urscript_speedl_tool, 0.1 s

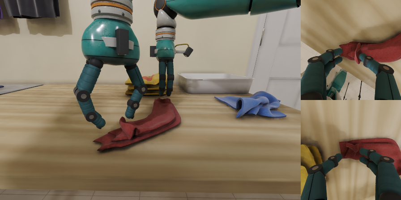R 44 92 415, 0 100 -6, 2 -6 -100, 42, tips 0 -30 146, 12 29 147, -12 29 147. L -65 93 218, -5 100 -3, 82 6 57, 41, tips 0 30 146, 12 -29 147, -12 -29 147. Base. Head 0 17. Camera 925, 0 30 96, 100 0 0

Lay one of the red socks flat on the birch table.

speedl(in_tool([0.010, 0.011, -0.089, 0.00, 0.00, 0.00]), a=5) # right
rq_move(170) # right
set_thumb([0.000, 0.000, 0.000]) # right
set_index([0.000, 0.000, 0.000]) # right
set_middle([0.000, 0.000, 0.000]) # right
speedl(in_tool([0.016, -0.027, -0.087, 0.00, 0.00, 0.00]), a=5) # left
rq_move(171) # left
set_thumb([0.000, 0.000, 0.000]) # left
set_index([0.000, 0.000, 0.000]) # left
set_middle([0.000, 0.000, 0.000]) # left
set_base([0.000, 0.000, 0.00])
set_head([0.00, 0.00])
